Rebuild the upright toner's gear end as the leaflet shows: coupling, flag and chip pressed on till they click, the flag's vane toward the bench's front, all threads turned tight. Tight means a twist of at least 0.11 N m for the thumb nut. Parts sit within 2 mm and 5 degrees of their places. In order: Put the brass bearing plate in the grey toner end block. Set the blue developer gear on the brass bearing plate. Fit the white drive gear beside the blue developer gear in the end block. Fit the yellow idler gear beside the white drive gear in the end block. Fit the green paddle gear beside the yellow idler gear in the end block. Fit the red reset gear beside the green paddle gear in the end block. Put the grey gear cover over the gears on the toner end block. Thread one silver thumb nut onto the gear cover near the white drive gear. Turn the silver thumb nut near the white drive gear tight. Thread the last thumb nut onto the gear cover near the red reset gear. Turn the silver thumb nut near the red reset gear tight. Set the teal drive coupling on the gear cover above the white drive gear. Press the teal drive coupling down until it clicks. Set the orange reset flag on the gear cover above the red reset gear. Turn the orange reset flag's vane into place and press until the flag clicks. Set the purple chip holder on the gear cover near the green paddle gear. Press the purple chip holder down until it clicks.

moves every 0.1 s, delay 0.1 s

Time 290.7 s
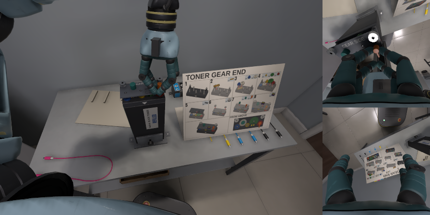C552 R581523292500600500403500525112t519434631i519566631m481566631r481434631e611504232 L499562317495597474598500479009t519512631i519487632m481495631r481508631e429513308

Lt500505500i500495500m500495500r500505500
Lt500508500i500493499m500488500r500509500
Lt500504500i500496499r500508500
Lr500506500
L499499499
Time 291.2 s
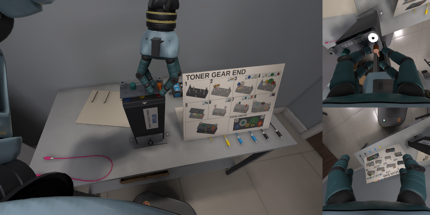C552 R581523292500600500403500525112t519434631i519566631m481566631r481434631e611504232 L499562317495597474598500479022t519519631i519481631m481483631r481517631e429513308

L499497499i500501500
L499494499
L499491499
L499490499
L499491499
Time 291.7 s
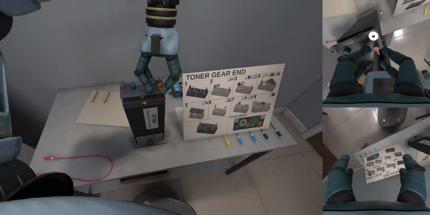C552 R581523292500600500403500525112t519434631i519566631m481566631r481434631e611504231 L499559317495597474598500479021t519519631i519482631m481482631r481518631e430512308

L499493499
L499495499
hold
hold
hold
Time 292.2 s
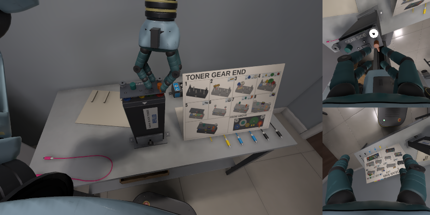C552 R581523292500600500403500525112t519434631i519566631m481566631r481434631e611504232 L499557317495597474598500479021t519519631i519482631m481482631r481518631e430512308

Lt500495500i500504500m500505500r500495500
hold
Lt500495500i500504500m500505500
Lt500495500i500504500m500505500r500495500
Lt500495500i500504500m500505500r500495500
Lt500495500i500504500m500505500
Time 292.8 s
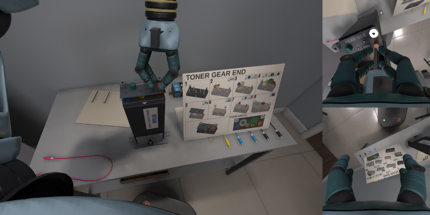C552 R581523292500600500403500525112t519434631i519566631m481566631r481434631e611504232 L499557317495597474598500479009t519512631i519487631m481488631r481512631e430512308

Lt500495500i500504500m500505500r500495500
Lt500495500i500504500m500505500r500495500
Li500504500m500504500r500495500
L499501499i500504500m500503500
L500502500t500499500i500503500m500502500r500499500
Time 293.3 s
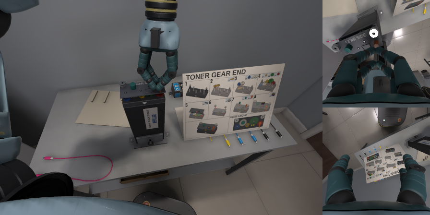C552 R581523292500600500403500525112t519434631i519566631m481566631r481434631e611504232 L499557317495597474598500479000t519506631i519492631m481493632r481507632e430512308

L500503500t500496498i500505498m500507497r500494497
L499504500t500495498r500493497
L499504499m500507497
L499504499
L499504499
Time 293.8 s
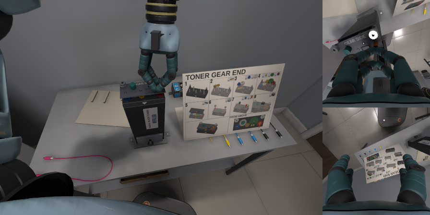C552 R581523292500600500403500525112t519434631i519566631m481566631r481434631e611504232 L499559318495597474598500479000t519505631i519492631m481494632r481506631e430512308

L498504499i500505498
L498505499t500493497i500509496m500511495r500490495
L498506500t500492497i500512495m500513494r500487494
L498507500
L498509500
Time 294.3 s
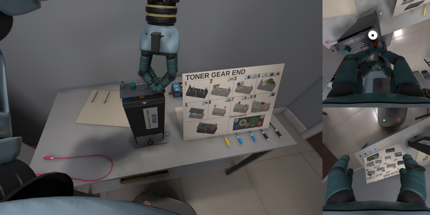C552 R581523292500600500403500525112t519434631i519566631m481566631r481434631e611504232 L500559318495597475598500479000t518505631i519492631m481495631r481506631e429513309

L498509499t500492496
L498510499
L498500500499500500500
hold
hold
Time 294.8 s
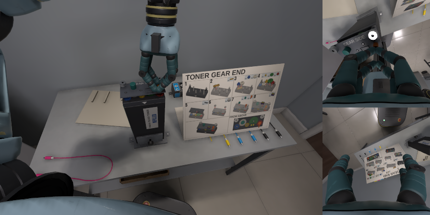C552 R581523293500600500403500525112t519434631i519566631m481566631r481434631e611504232 L500559318495597475598500479000t518505631i519493631m481495631r481506631e429513309

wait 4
L498500499
L498498499
L498495499
L498492499
L498490499
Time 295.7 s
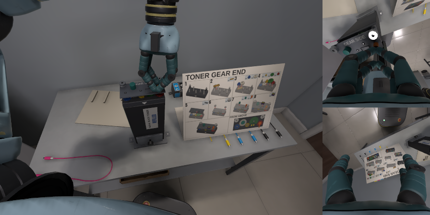C552 R581523292500600500403500525112t519434631i519566631m481566631r481434631e611504231 L499559317495597475598499479000t518505631i519493631m481495631r481506631e429513308

L499493499
L500497499500500501500
hold
hold
hold
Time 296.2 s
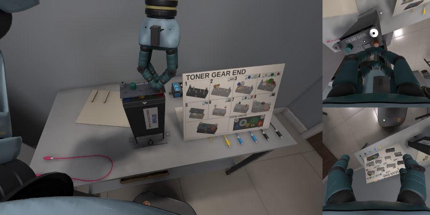C552 R581523292500600500403500525112t519434631i519566631m481566631r481434631e611504232 L499556318494597475598500479000t518504631i519493631m481495631r481506631e430512308

L498490501t500495498i500507497m500509496r500492496
L495481506501501499500t500497499i500503498m500505497r500495498
L486477521503507499500t500501499i500500498m500501498r500499498
L476483538506515498500t500505500i500498499m500497499r500503499
L467494553508521498500t500517500i500486500m500484500r500515500e492507502
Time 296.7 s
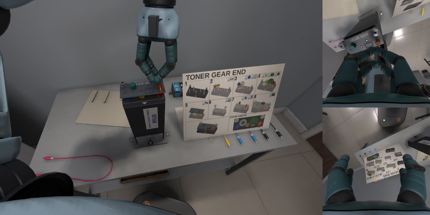C552 R581523292500600500403500525112t519434631i519566631m481566631r481434631e611504232 L498552320494597476597500477000t518505631i519492631m481494631r481507631e430511307

L463506561509524497500t500508500i500494501m500492500r500507500e489511504
L464523560510527495500t500512500i500488501m500487500r500513500
L466540555511530494500r500508500
L470555547511530493500
L473563541510529493500t500502500m500498500r500502500
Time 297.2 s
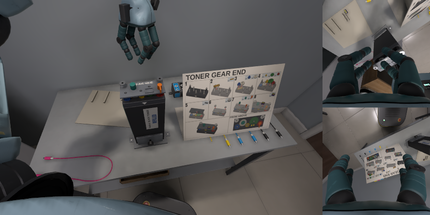C552 R581523292500600500403500525112t519434631i519566631m481566631r481434631e611504231 L484556344495599490583499445025t518521631i519480631m481480631r481520631e424517309

L475566538509527493500i500499500
L476568537508527492500e477533501
L477568538507527491500e482531501
L477569538507527491500
L476568538506526490500
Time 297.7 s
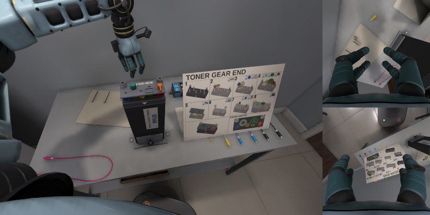C552 R581523292500600500403500525112t519434631i519566631m481566631r481434631e611504231 L474584362504600501554499416030t519523631i519477631m481478631r481522631e414531310

L476568537505526490500
L475568537505526490500
L476568537504526490500
L479565533504524491500
L482559528503520492500
